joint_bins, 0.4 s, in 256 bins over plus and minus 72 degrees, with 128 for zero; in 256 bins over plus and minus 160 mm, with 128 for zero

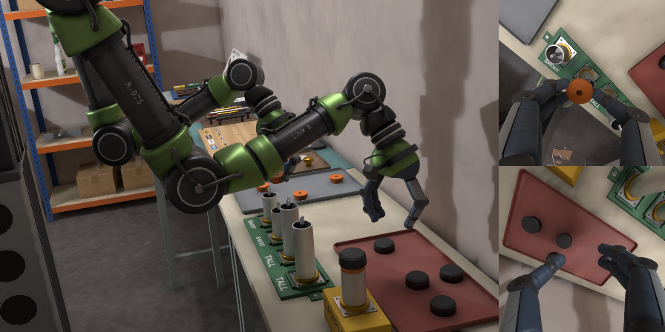R joints 0 16 95 -32 -91 -125, 579 -274 980, -3 4 -100, -47 88 5, 47, tips 0 -33 145, 12 32 146, -12 31 146. L joints -23 3 116 20 -85 150, 461 19 1000, -1 3 -100, 53 -84 -3, 30, tips 0 22 144, 12 -25 146, -12 -25 146. Torso joints 729. Base. Camera 68 -1099 1439, 27 91 -33, 94 -31 -10

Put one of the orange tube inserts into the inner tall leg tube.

132 151 79 123 140 155 96 128 128 128 128 128 128 128 128 128 111 137 123 121 128 141 31 128 128 128 128 128 128 128 128 128 128 128 128 128
